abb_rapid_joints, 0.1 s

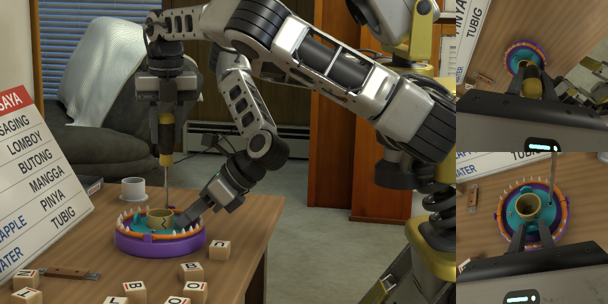R joints 102 3 -118 116 -129 90 132, 428 -11 51, 72 -15 -68, -20 -98 0, 26. L joints 121 -4 -113 65 129 -81 160, 467 -64 196, 1 -3 -100, -98 -18 0, 32. Torso joints 308. Base. Camera 366 1322 522, -1 -97 -25, -100 1 1
T_ROB_R: MoveAbsJ [102.1,3.4,-118.0,115.8,-129.5,89.8,132.0], vmax, fine, tool0;
T_ROB_R: g_MoveTo 26.4;
T_ROB_L: MoveAbsJ [120.6,-3.8,-112.8,65.0,128.7,-81.4,160.2], vmax, fine, tool0;
T_ROB_L: g_MoveTo 31.5;
Set_torso [308.4];
Set_base [0.0,0.0,0.0];

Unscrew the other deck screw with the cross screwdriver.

T_ROB_R: MoveAbsJ [101.7,3.3,-118.4,115.6,-129.7,89.5,132.1], vmax, fine, tool0;
T_ROB_R: g_MoveTo 16.4;
T_ROB_L: MoveAbsJ [120.4,-4.2,-113.0,64.3,129.2,-81.9,153.8], vmax, fine, tool0;
T_ROB_L: g_MoveTo 21.7;
Set_torso [310.4];
